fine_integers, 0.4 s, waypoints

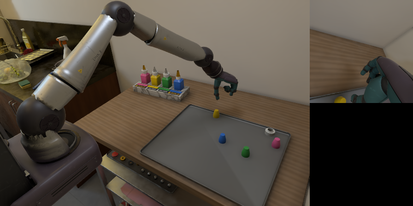R 716 -233 109, 0 0 -100, 82 -57 0, 34, tips 15 13 125, 15 81 125, 6 43 74, -9 40 66, -21 39 60. Base. Camera -98 -552 627, 63 57 -53, 62 -78 -11
71607,-23312,10925,27781,14611,-85,3354,1465,1340,12469,1459,8054,12503,634,4334,7444,-947,3976,6576,-2088,3901,5992,0,0,0

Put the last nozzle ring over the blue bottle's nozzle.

68720,-39903,7000,29643,10401,-19,3370,1476,1338,12471,1463,8059,12501,633,4333,7433,-953,3977,6573,-2066,3901,6009,-15,-21,0
